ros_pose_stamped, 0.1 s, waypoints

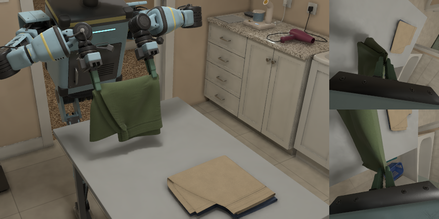R 520 -169 1111, 52 -2 -85, 85 -1 52, 8. L 526 65 1115, 51 0 -86, 86 0 51, 7. Base. Camera 1734 -645 1723, -74 47 -48, 53 85 2
right_pose: {position: {x: 0.5200, y: -0.1692, z: 1.1111}, orientation: {x: 0.686, y: 0.676, z: 0.186, w: 0.195}}
right_gripper: {position: 0.0080}
left_pose: {position: {x: 0.5264, y: 0.0654, z: 1.1146}, orientation: {x: 0.682, y: 0.682, z: 0.187, w: 0.188}}
left_gripper: {position: 0.0073}
base: {forward: 0.0000, left: 0.0000, turn_left: 0.000}

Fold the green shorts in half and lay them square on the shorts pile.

right_pose: {position: {x: 0.5768, y: -0.1432, z: 1.1178}, orientation: {x: 0.678, y: 0.662, z: 0.220, w: 0.232}}
right_gripper: {position: 0.0065}
left_pose: {position: {x: 0.5842, y: 0.0914, z: 1.1208}, orientation: {x: 0.673, y: 0.667, z: 0.224, w: 0.226}}
left_gripper: {position: 0.0041}
base: {forward: -0.0002, left: -0.0002, turn_left: -0.001}
